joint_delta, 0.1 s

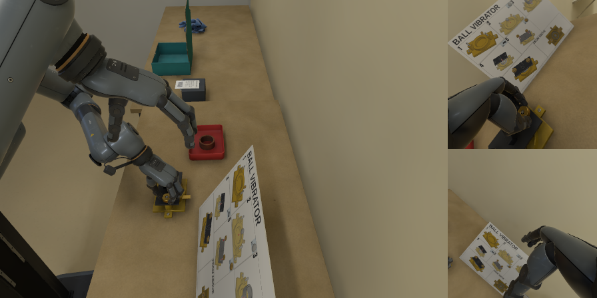R joints 75 73 -30 112 -101 101 -129, 482 -147 474, 0 0 -100, 100 0 0, 96, tips 17 -13 122, 29 106 123, 6 107 125, -18 107 121. L joints 15 43 -55 125 10 -67 45, 448 53 65, 1 0 -100, -90 44 -1, 20, tips 17 -29 123, 25 -65 124, 6 -66 124, -13 -40 62. Torso joints 751. Base. Camera 550 -532 778, 9 73 -68, 99 -13 -1

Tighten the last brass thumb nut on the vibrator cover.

R498502501499501499497500t500500500 L590598478496758649236485t501484495i499506498m500507497r500500498 B500500500
